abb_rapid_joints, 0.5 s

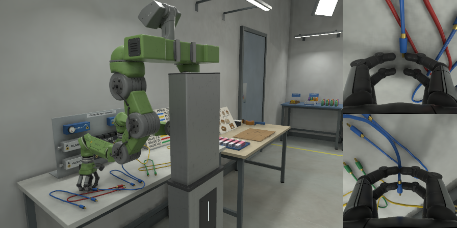R joints -30 -26 72 57 46 -129 41, 408 -6 83, 0 0 -100, 81 58 0, 0, tips 19 -8 131, 18 8 131, -18 11 129, -18 -12 129. L joints 2 -28 55 67 36 -119 -25, 411 227 -1, -4 7 -100, -45 89 8, 16, tips 19 16 131, 18 -16 131, -18 -15 131, -18 16 131. Torso joints 808. Base. Camera -669 804 578, 64 -75 -16, -76 -65 -2
T_ROB_R: MoveAbsJ [-30.4,-25.7,71.7,57.0,46.2,-129.0,41.0], vmax, fine, tool0;
T_ROB_R: g_MoveTo 0.0;
T_ROB_R: Set_thumb [19.4,-7.7,130.9];
T_ROB_R: Set_index [18.4,7.5,130.7];
T_ROB_R: Set_middle [-18.4,10.7,129.1];
T_ROB_R: Set_ring [-18.4,-12.1,129.4];
T_ROB_L: MoveAbsJ [1.8,-27.7,55.4,66.6,35.8,-118.8,-24.9], vmax, fine, tool0;
T_ROB_L: g_MoveTo 16.3;
T_ROB_L: Set_thumb [18.9,16.3,130.9];
T_ROB_L: Set_index [18.4,-16.0,130.5];
T_ROB_L: Set_middle [-18.4,-15.4,130.7];
T_ROB_L: Set_ring [-18.4,15.7,130.6];
Set_torso [808.1];
Set_base [0.0,0.0,0.0];

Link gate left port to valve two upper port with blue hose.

T_ROB_R: Set_thumb [18.8,12.7,113.6];
T_ROB_R: Set_index [18.4,-23.4,103.7];
T_ROB_R: Set_middle [-18.4,-17.3,106.2];
T_ROB_R: Set_ring [-18.4,16.9,106.3];
T_ROB_L: MoveAbsJ [1.8,-27.6,55.4,66.6,35.7,-118.6,-25.0], vmax, fine, tool0;
T_ROB_L: g_MoveTo 6.0;
T_ROB_L: Set_thumb [18.9,10.5,131.0];
T_ROB_L: Set_index [18.4,-11.1,130.5];
T_ROB_L: Set_middle [-18.4,-10.4,130.8];
T_ROB_L: Set_ring [-18.4,10.9,130.6];
Set_base [0.0,-0.2,0.0];
